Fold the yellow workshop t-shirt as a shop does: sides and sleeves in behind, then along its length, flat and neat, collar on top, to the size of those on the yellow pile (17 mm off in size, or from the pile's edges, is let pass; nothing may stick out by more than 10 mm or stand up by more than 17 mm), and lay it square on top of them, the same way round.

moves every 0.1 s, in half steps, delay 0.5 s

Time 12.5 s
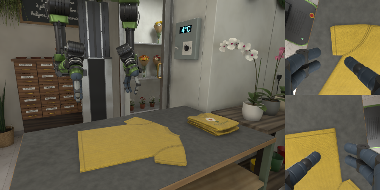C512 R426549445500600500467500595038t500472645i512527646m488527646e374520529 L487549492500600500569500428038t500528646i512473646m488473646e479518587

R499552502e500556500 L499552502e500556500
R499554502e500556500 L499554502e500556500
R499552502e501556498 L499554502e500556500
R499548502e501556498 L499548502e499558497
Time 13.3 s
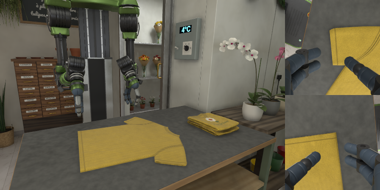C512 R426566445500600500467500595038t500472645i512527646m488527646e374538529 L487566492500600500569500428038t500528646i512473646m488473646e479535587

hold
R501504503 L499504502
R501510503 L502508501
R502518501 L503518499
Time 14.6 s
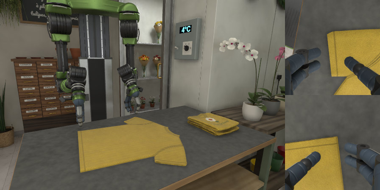C512 R427577445500600500467500595038t500472645i512527646m488527646e373546529 L488578491500600500569500428038t500528646i512473646m488473646e478544587

L500510500
hold
hold
L499500502
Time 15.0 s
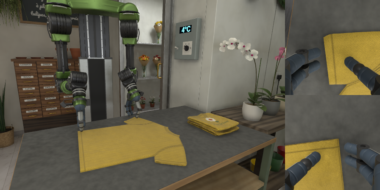C512 R428584445500600500467500594038t500472645i512527646m488527646e373546530 L489584491500600500569500428038t500528646i512473646m488473646e478544588

hold
hold
R499500502 L499500502
R499502502 L499502502
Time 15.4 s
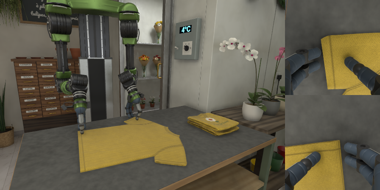C512 R428586445500600500467500594038t500472645i512527646m488527646e373546530 L489586490500600500569500428038t500528646i512473646m488473646e478544588

R499504502 L499504502
R499506502 L499506502
L499506502
R499504502 L499506502
R499504502
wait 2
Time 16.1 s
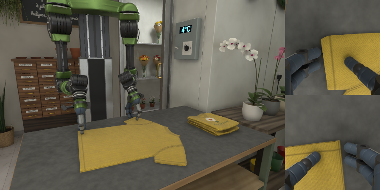C512 R428587445500600500467500594038t500472645i512527646m488527646e372546530 L489587490500600500569500428038t500528646i512473646m488473646e478544588

R500504500t500504500i500495500m500495500 L502504501t500495500i500504500m500504500
R501504498 L503504499
R502504497 L504504497i500504500m500504500
R502504497t500504500i500495500m500495500 L504504497t500495500i500504500m500504500
R500504496t500504500 L504504497i500504500m500504500
R501502494i500495500m500495500 L504504497t500496500i500504500m500504500
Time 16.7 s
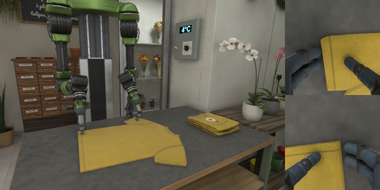C512 R428587445500600500467500594037t500472645i512527646m488527646e372546531 L489587490500600499569499428037t500528645i512473646m488473646e478544588

R501502494t500504500i500495500m500495500 L504504497t500495500i500504500m500504500
R503502495t500503501m500495500 L504504497i500504500m500504500
R502502497t500503501i500495500m500495500 L504502497t500496500i500504500m500504500
R502502497t500503501i500495500m500495500 L504502497t500496500i500504500m500504500
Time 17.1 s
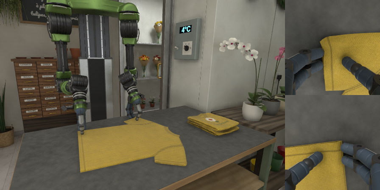C512 R428587444500600499467501594027t500476645i512521646m488521646e373546530 L490587489501600499569499428028t500523645i512478646m488479646e478544588

R502504497t500504500i500495500m500495500 L504502497t500496500i500504500m500504500
R501504494t500505500i500495500m500495500 L505502496t500496500i500504500m500504500
R501504494i500495500m500495500 L505502496t500496500i500504500m500504500
Rt500504500i500495500m500495500 L504502497t500496500i500504500m500504500
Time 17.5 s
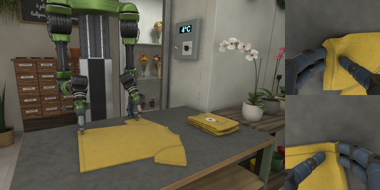C512 R429587443500600500467500594017t500481645i512516646m488515646e374546529 L491587488500600499569499428019t500519645i512483646m488483646e478544587

R501502498t500504500i500495500m500494500 L503502499t500496500i500504500m500504500
Rt500504501i500494500m500494500 Lt500496500i500505500m500504500
Rt500504500i500494499m500493499 Lt500496500i500505500m500505500
Rt500506500i500494499m500492499 Lt500496500i500505500m500505500
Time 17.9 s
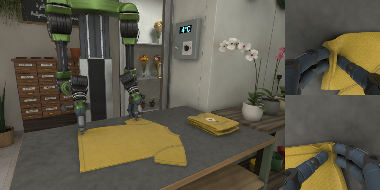C512 R429587441500600500467500594007t500486645i512510647m488510647e374546528 L492587488500600500569499428010t500515645i512487646m488488646e477544586

Rt500505498i500495498m500494497 Lt500501500i500506500m500506500
Rt500512495i500490496m500489495 Lt500501500i500506500m500507499
Rt500517491i500485493m500485492 Lt500498500i500502499m500503499
R499504502t500518491i500485493m500485493 Lt500491497i500505497m500507497
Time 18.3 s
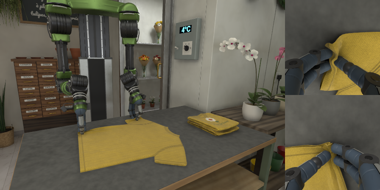C512 R429587441500600500467500594001t500488646i512506648m488508648e375546527 L492587487500600500569500428002t500511645i512492647m488491647e477544585

Lt500485493i500510494m500511494
Rt500517492 Lt500482491i500513493m500514492
Lm500513493
hold
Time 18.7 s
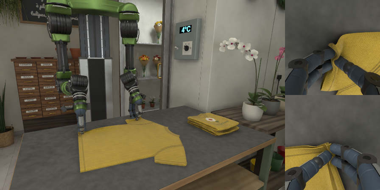C512 R429587441500600500467500594000t500491646i512504647m488504647e375546527 L492587487500600500569500428000t500512646i512496648m488494648e477544585

Lt500484493
hold
hold
hold
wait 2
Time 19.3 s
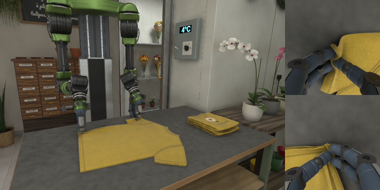C512 R429587441500600500467500594000t500491645i512504647m488503647e375546527 L492587487500600500569500428000t500509645i512496647m488496646e477544585

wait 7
R499502502 L499500502
R499500502502500501500 L500494500502502501500
R500496500503500502500 L501484498503502502500
R501492498506500501500 L501474494505504503500
R502488497508500502500 L504462489508504502500
R501482494508500502500 L507454483510506503500
R502480492510500503500 L508448477510506503500
R502480492509500505500 L509448475509506505500
R503480490509500505500 L510450469509506505500
R504482489510500503500 L514452467510506506500
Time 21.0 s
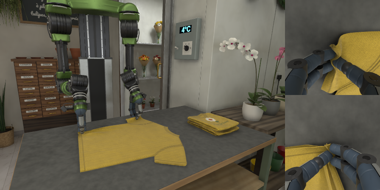C512 R430586441499600502466498594000t500491645i512504647m488503647e375546526 L493585486499600501568502427000t500509645i512496647m488496646e477545584

R504482489511500504500 L514454462511506504500
R505482487511500504500 L515456460511508504500
R505484487511500504500 L517460457510508503500
R506484485510500503500 L518462455509506505500
